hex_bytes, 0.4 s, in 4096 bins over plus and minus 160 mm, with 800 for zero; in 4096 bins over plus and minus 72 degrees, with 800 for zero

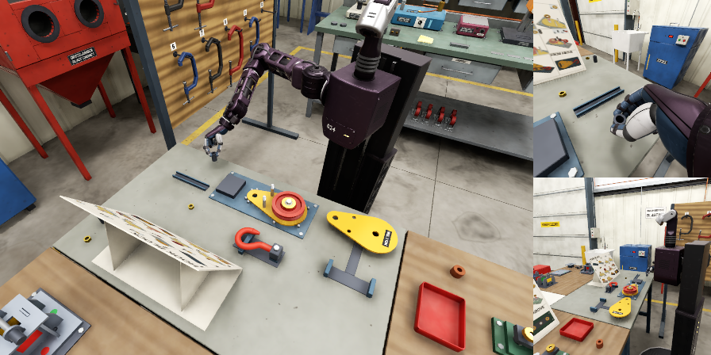R -198 718 845, 2 79 -61, -100 0 -3, 12, tips 13 26 104, 20 50 105, 5 52 106, -9 35 47, -18 35 43. Base. Camera 787, 1 71 71, 100 -2 0

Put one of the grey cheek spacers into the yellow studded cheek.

9CD74E6F58847EF74FFFF800800800800800800800800800800800800800800800800800800
